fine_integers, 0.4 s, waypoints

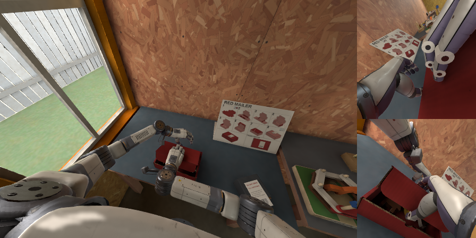R 424 135 108, 39 1 -92, 92 2 39, 87, tips 15 -3 124, 21 97 126, 4 100 126, -13 98 122, -28 98 105. L 555 98 71, 4 -38 -92, -33 87 -37, 52, tips 15 -14 125, 21 -80 126, 4 -80 125, -13 -81 122, -27 -83 109. Camera 127 23 749, 67 20 -72, 28 -96 0
42379,13520,10769,19843,20267,4128,8670,1499,-310,12431,2106,9695,12552,429,10026,12553,-1262,9840,12153,-2760,9784,10531,55510,9772,7130,5284,-30149,6041,5175,1518,-1367,12474,2108,-8035,12559,386,-8048,12546,-1280,-8098,12166,-2711,-8276,10902

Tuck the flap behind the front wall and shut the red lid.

42821,13442,10569,19931,20356,3967,9178,1518,-725,12381,2103,9847,12509,426,9850,12556,-1259,9946,12147,-2757,9916,10477,55527,9719,7047,5339,-30132,6030,5285,1685,-1251,12431,2105,-8051,12561,386,-8039,12546,-1277,-8114,12168,-2712,-8204,10893
